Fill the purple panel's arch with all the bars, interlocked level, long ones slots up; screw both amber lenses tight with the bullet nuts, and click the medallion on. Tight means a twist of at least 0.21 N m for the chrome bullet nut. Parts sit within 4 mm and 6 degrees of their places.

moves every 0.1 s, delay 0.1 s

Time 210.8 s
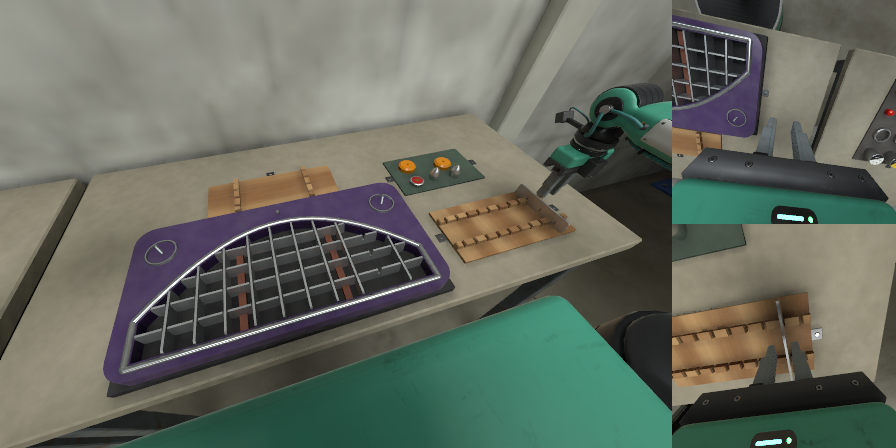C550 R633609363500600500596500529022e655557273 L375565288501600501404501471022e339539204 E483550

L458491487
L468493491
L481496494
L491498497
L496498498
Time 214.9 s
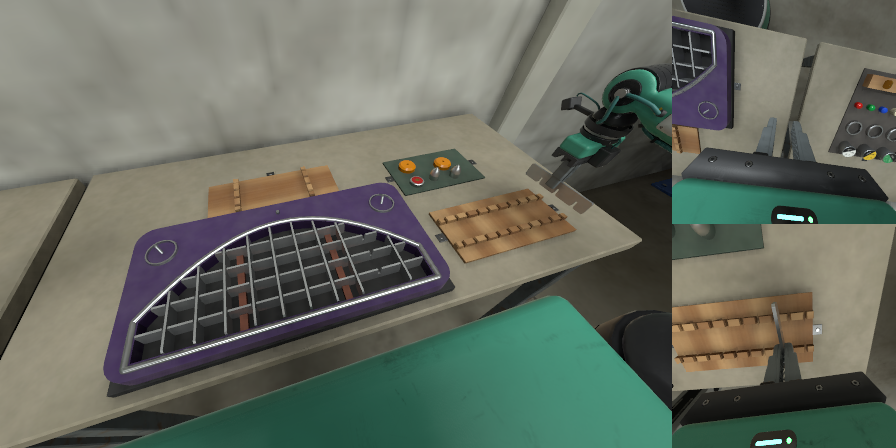C550 R628600361500600502591499541003e655556272 L357562283500600501404500471022e339545200 E483550

R476497490500481500500
R475499489500480500500
R476499489500481500500
R476499489500481500500
R476500489499481500500
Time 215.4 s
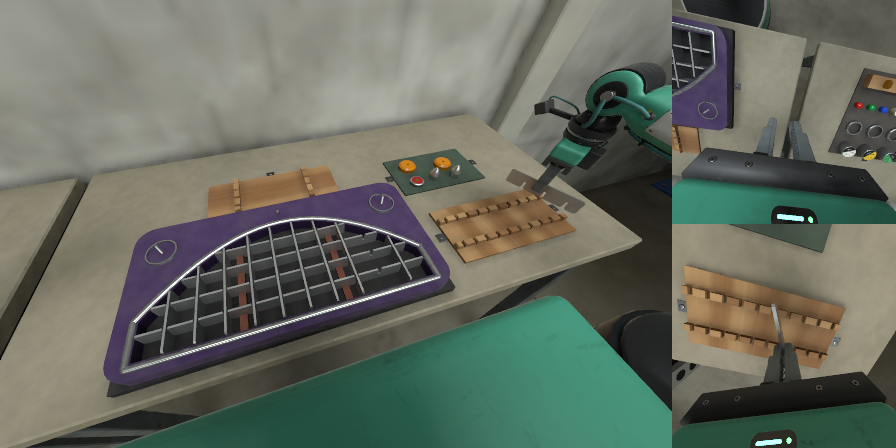C550 R615600356500600502571499571003e655556272 L357562283500600501404500471022e339545200 E483550

R476500490499481500500
R476499490500480500500
R476499489500480500500
R476499489500481500500
R476499489500481501500
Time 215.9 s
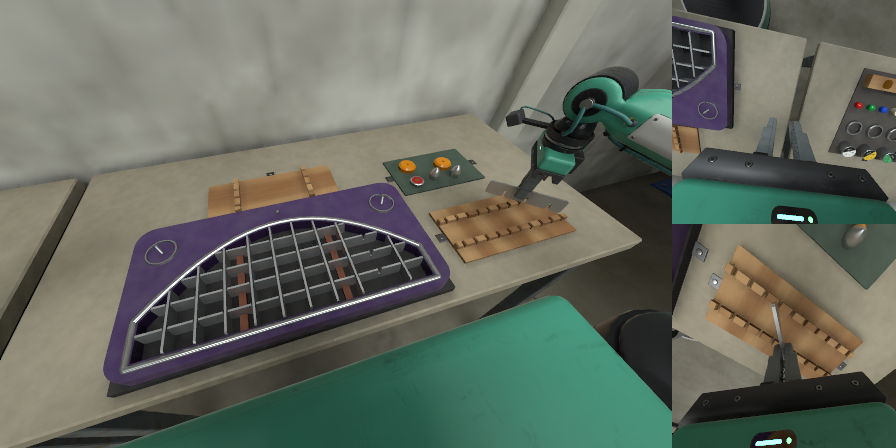C550 R603600352500600501544499590003e655556274 L357562283500600501404500471022e339545200 E483550

R476499490500481501500
R476499490500480500500
R476500489500480500500
R476500489500481500500
R476499489500481500500
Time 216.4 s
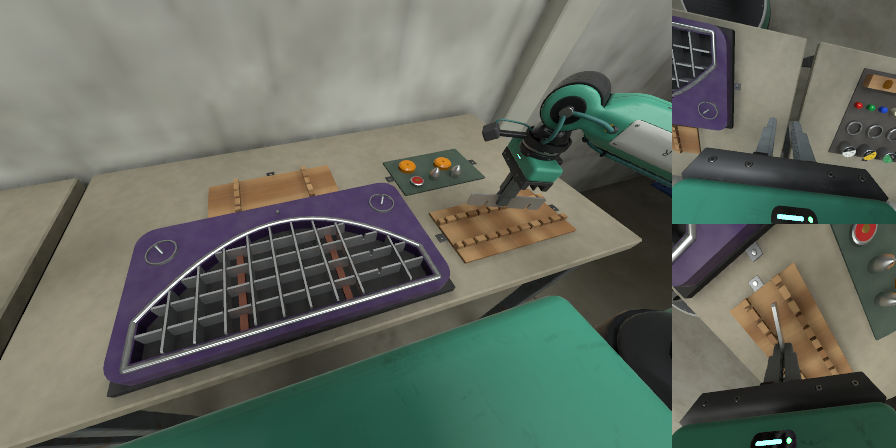C550 R589600346499600501505499600003e653556280 L357562283500600501404500471022e339545200 E483550

R476499490500481500500
R476499490500481500500
R476499490499480500500
R476499489500480500500
R476500489500481500500
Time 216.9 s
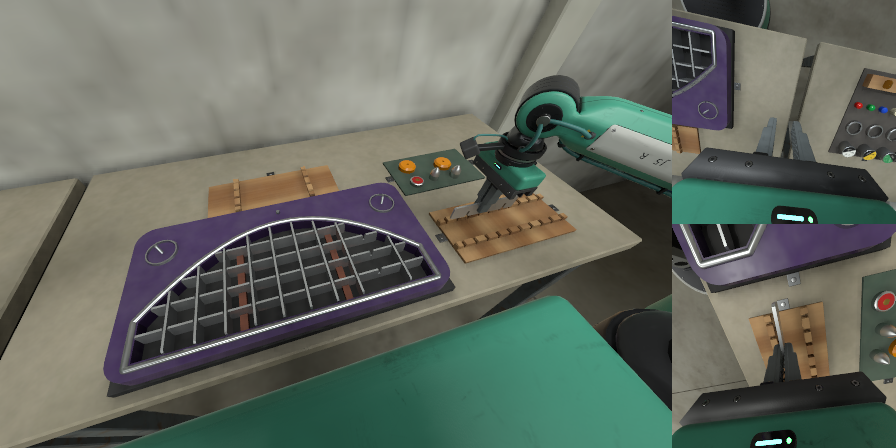C550 R575600341499600500469500595003e651557288 L357562283500600501404500471022e339545200 E483550

R476500489500481500500
R476499490500481500500e491497520 Le501499501
R476499490500481500500
R477498490500480500500
R477500489500480500500
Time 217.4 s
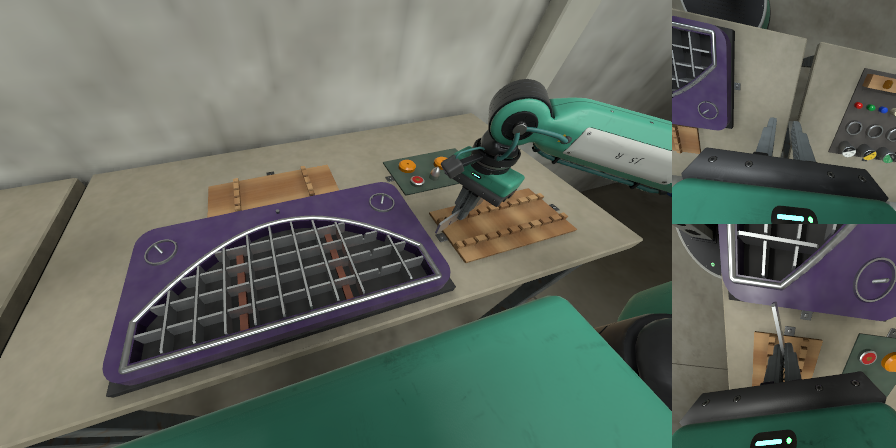C550 R563599337500600500440500580003e647555296 L357562283500600501404500471022e339545200 E483550

R476500490500481500500
R476500490500481500500
R477499490500481501500
R477499489500480501500
R476499489500480500500
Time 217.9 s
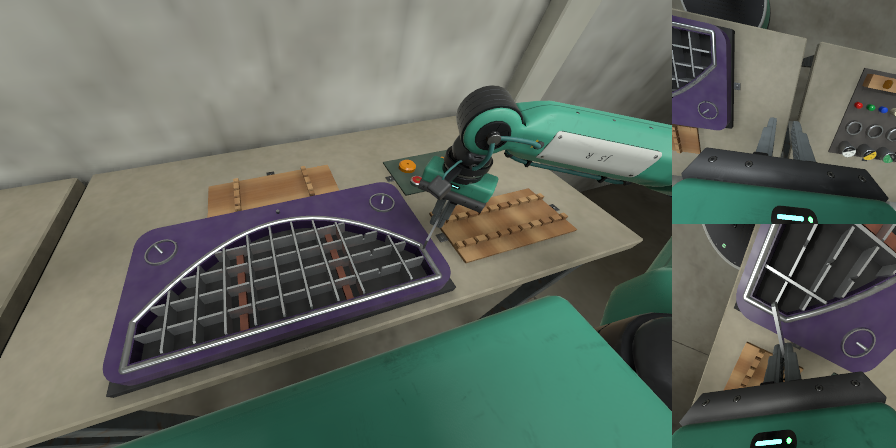C550 R549599331500600500413500549003e639555310 L357562283500600501404500471022e339545200 E483550

R476499490500481500500
R476499490500481500500
R477500490500481500500
R477500489500481500500
R476499489500480501500
